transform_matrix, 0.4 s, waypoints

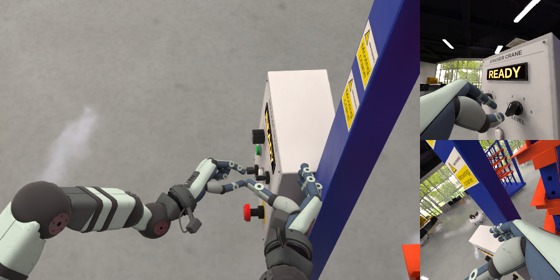R 509 -191 1359, 65 73 -20, 68 -68 -27, 81, tips 13 -10 103, 18 89 104, 3 90 105, -11 90 102. L 645 -97 1063, 47 -81 -36, -82 -25 -51, 5, tips 13 -26 105, 13 -50 105, 6 -38 53, -8 -37 47. Camera 48 -245 2193, 49 18 -85, 37 -93 2
right matrix: 0.335 0.684 0.648 0.509 -0.033 -0.679 0.734 -0.191 0.942 -0.267 -0.205 1.359; gripper: 0.081; thumb: 0.013 -0.010 0.103; index: 0.018 0.089 0.104; middle: 0.003 0.090 0.105; ring: -0.011 0.090 0.102
left matrix: -0.323 -0.821 0.471 0.645 -0.536 -0.252 -0.806 -0.097 0.780 -0.513 -0.358 1.063; gripper: 0.005; thumb: 0.013 -0.026 0.105; index: 0.013 -0.050 0.105; middle: 0.006 -0.038 0.053; ring: -0.008 -0.037 0.047

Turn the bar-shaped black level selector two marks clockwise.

right matrix: 0.334 0.684 0.648 0.508 -0.032 -0.679 0.733 -0.191 0.942 -0.266 -0.204 1.359
left matrix: -0.322 -0.822 0.469 0.617 -0.535 -0.251 -0.807 -0.037 0.781 -0.511 -0.359 1.064; gripper: 0.029; thumb: 0.013 -0.009 0.105; index: 0.013 -0.069 0.105; middle: 0.006 -0.037 0.059; ring: -0.008 -0.035 0.054
